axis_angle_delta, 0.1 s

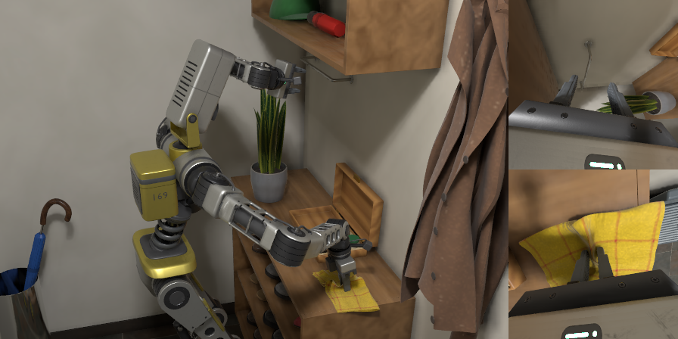R 429 -340 15, 19 -2 -98, -11 -99 0, 16. L 430 15 575, 85 46 -26, -30 1 -96, 56. Base. Camera -353 -1560 1054, 34 85 -41, 93 -37 -1

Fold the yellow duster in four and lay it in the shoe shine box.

right position: -0.1 0.0 -0.4; rotation: 0.66 0.75 0.00 0.5; gripper: 0.8
left position: 0.1 -0.1 0.0; rotation: 0.48 0.87 -0.12 0.1
base: 0.0 0.0 0.0
